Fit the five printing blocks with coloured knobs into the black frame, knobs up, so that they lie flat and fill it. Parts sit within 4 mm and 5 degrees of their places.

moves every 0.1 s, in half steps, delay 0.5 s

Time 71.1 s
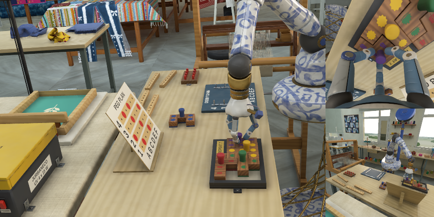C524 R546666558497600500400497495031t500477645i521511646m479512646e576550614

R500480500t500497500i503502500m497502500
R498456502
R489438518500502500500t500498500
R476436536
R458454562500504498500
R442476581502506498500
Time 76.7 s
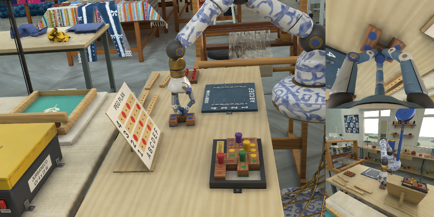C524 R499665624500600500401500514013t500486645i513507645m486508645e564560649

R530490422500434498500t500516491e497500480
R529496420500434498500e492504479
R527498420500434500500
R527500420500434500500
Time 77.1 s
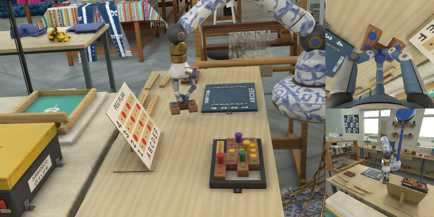C524 R502648615500600500402500483013t500486645i513507645m487508645e570553647

R529500420498434498500
R530498422498434498500
R530498422498436500500
R529498420500436500500
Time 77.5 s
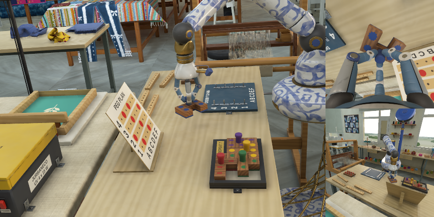C524 R508646599500600501422500438013t500487645i512507645m486508645e569553643

R527500420500434500500i480489487m521488486
R528500422498434500500e480526467
R530500422498434500500e482526466
R528498422498434500500e485526458
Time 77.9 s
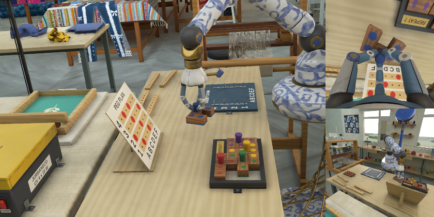C524 R515646582500600500461500408013t500487645i512507645m486508645e567555637

R527498420500434500500e488526453
R527498420500436500500e490530449
R527500420498436500500e491530449
R530500422498434500500e495530446
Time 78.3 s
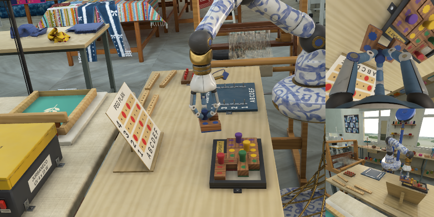C524 R520646567500600500503500400013t500487645i512507645m487508645e564559631

R530498422500434500500e498530441
R530498422500434500500e502532439
R529500418498436500500e507534434
R532502412498442500500e516538424
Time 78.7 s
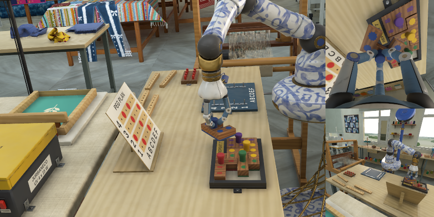C524 R527646547500600500555500417013t500487645i512507645m487508645e561567618

R533504407498452502500e523542417
R528512424498472502500
R518518450498490500500
R508510476498498500500
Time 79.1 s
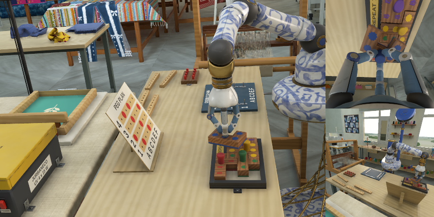C524 R533646532501600500585499448013t500487645i512507645m487508645e561572608

hold
R500498500
hold
hold
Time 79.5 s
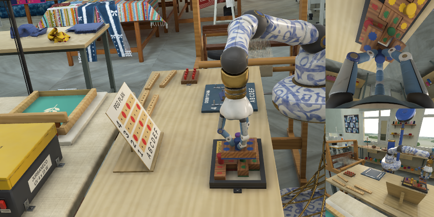C524 R540648513501600500598499481013t500487645i512507645m487508645e566582590

hold
hold
hold
R502520502502500502500
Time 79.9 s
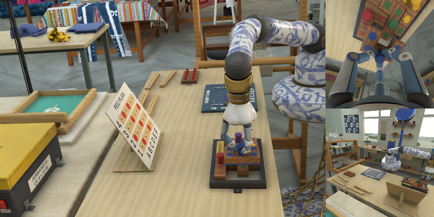C524 R541649511501600499598499481013t500487645i512507645m487508645e566582589

R505540503502502502500
R504544501t501515492m521487486
R502536502
R500526502
R500518502
R498512502
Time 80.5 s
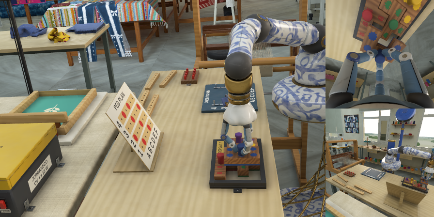C524 R541652511500600500598500481013t500487645i512507645m487508645e566583589

R499510504
R498512502
R500514502
R502516500
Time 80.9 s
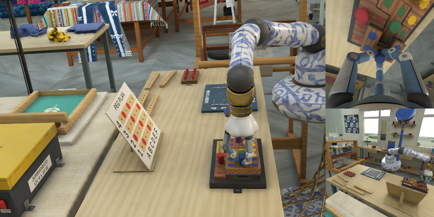C524 R541659511500600500598500480013t500487645i512507645m487508645e565586589

R502514500
R502510498
R500506500
R500502500
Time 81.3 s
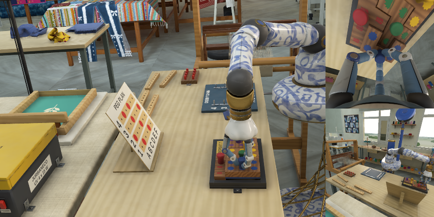C524 R541662512500600500598500480013t500487645i512507645m487508645e565587589

hold
hold
Rt500508496i490494495m511493494
Rt500501500i499500500m501500500
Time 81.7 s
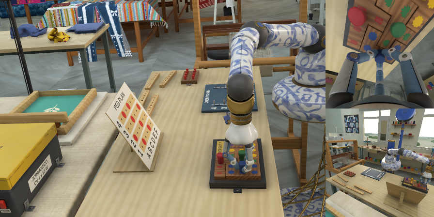C524 R541665512500600500598500480013t500487645i512507645m487508645e564588589

Rt500499500i501500500m499500500
Rt500499500i501501500m499501500
Rt500498499i501501499m499501499
Rt500498499i502501499m498501499
Rt500492500i506504500m494503500
Rt500492501i506504501m494504501
Rm496503501
Rt500497501i503502501m498501501
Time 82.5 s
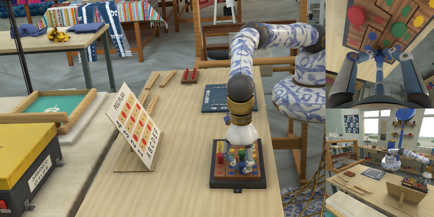C524 R541665512500600500598500480018t500484646i515508646m485509646e564588589

hold
hold
R500480500t500497500i503502500m497502500
R500458500t500497500
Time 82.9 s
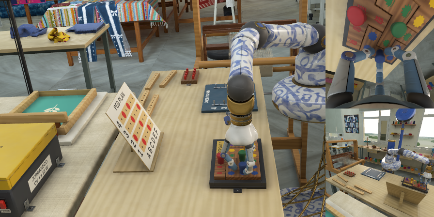C524 R541665512500600500598500480030t500477646i519511646m480512646e564588589

R500440502493500505500t500492500i507504500m493504500
R501434504486502511500t500488500i511506500m489506500e493448544
R501440508478502516500
R502452510473502521500
R500460514471502523500
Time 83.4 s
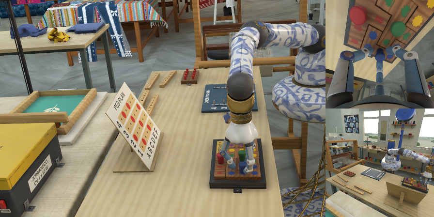C524 R541661512500600500598500480037t500473646i523513646m477513646e565586589

R499462516471502523500
R499464518471504523500
R499464520471504523500
R500466524469502523500
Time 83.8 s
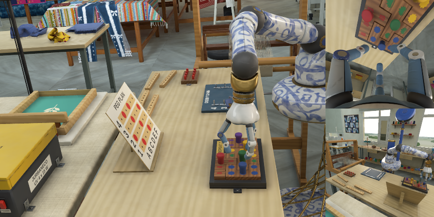C524 R541649512488598485597509478060t500462646i533519646m467519646e564573601

R498468525469502521500e536442549
R496472527471502521500e541446540
R495474529471502523500e542454532
R497476531473502523500
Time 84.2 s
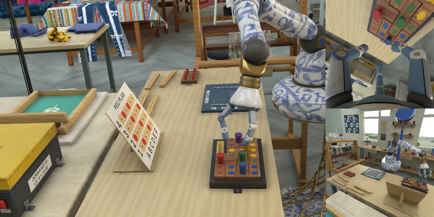C524 R540642515472591468594519473062t500461646i534519646m466519646e566562611

R497478529475502520500
R494478525478502516500
R495480521484502511500
R496486513
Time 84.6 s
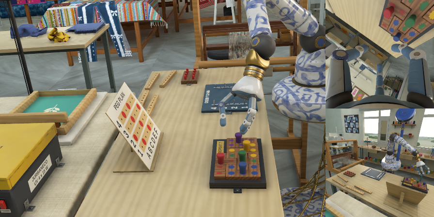C524 R539634521455573448589530465062t500461646i534519646m466519646e577546623

hold
hold
R500500500
hold
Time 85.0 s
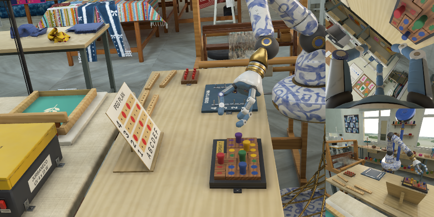C524 R538629527447559439585534459062t500461646i534519646m466519646e576546632

hold
hold
hold
hold
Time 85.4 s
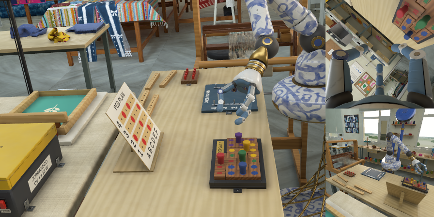C524 R537629527447558438584534459062t500461646i534519646m466519646e576546633

hold
hold
hold
hold
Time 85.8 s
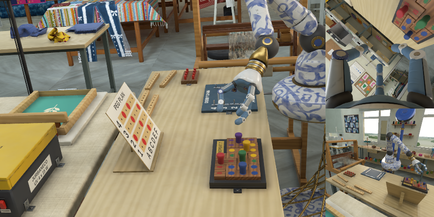C524 R537629527446558438584534459062t500461646i534519646m466519646e576546633

hold
hold
hold
hold
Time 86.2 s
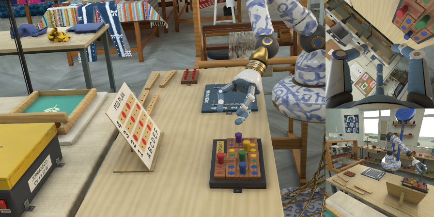C524 R537629527446558438584534459062t500461646i534519646m466519646e576546633

done
